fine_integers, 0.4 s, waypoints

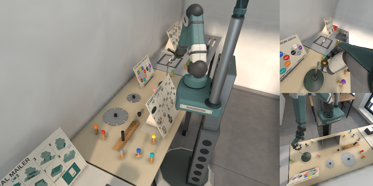R 290 -455 264, 43 -4 -90, -12 -99 -1, 11, tips 15 29 124, 15 65 125, 7 45 63. Base. Camera 59 1140 1139, 24 -76 -61, -95 -31 1
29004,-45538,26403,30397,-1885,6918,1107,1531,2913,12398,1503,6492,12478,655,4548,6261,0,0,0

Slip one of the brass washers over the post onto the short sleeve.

28897,-46537,25887,30167,-2150,7129,0,1528,3509,12299,1656,5943,12378,654,4551,6254,0,-2,0
